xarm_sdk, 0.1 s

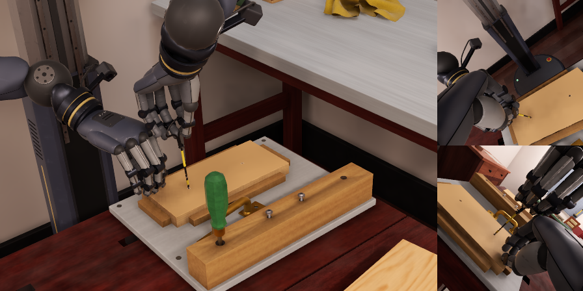R 431 -93 37, 36 14 -92, 87 32 39, 0, tips 15 40 123, 21 56 125, 4 56 125, -12 57 121, -28 58 110. L 457 -44 123, 6 5 -100, 100 0 6, 0, tips 15 -42 124, 22 -50 125, 4 -53 125, -13 -57 121, -28 -49 109. Base. Camera 1218 -511 617, -71 49 -51, 60 80 -6
right.set_servo_cartesian([431.5, -92.7, 36.6, 157.2, -0.2, 110.3])
right.set_gripper_position(3)
right.move_thumb(15.4, 40.3, 123.5)
right.move_index(21.4, 55.6, 125.0)
right.move_middle(4.0, 55.5, 125.1)
right.move_ring(-12.0, 56.5, 121.1)
right.move_little(-27.8, 57.6, 109.6)
left.set_servo_cartesian([457.3, -44.1, 123.2, 176.4, -2.9, 90.2])
left.set_gripper_position(0)
left.move_thumb(15.3, -41.5, 123.7)
left.move_index(21.5, -50.1, 125.4)
left.move_middle(4.3, -52.9, 124.7)
left.move_ring(-12.6, -57.0, 121.2)
left.move_little(-27.8, -49.4, 109.2)
base.move(0.0, 0.0, 0.0)

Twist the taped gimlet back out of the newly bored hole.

right.set_servo_cartesian([431.0, -93.3, 29.4, 157.8, 0.0, 110.2])
right.set_gripper_position(124)
right.move_thumb(14.9, 26.9, 126.5)
left.set_servo_cartesian([456.5, -41.1, 121.0, 178.0, -0.5, 117.6])
left.move_thumb(18.5, -63.2, 112.7)
left.move_index(19.1, -37.2, 119.2)
left.move_middle(4.3, -46.7, 121.2)
left.move_ring(-11.8, -55.3, 120.1)
left.move_little(-27.4, -48.4, 109.1)
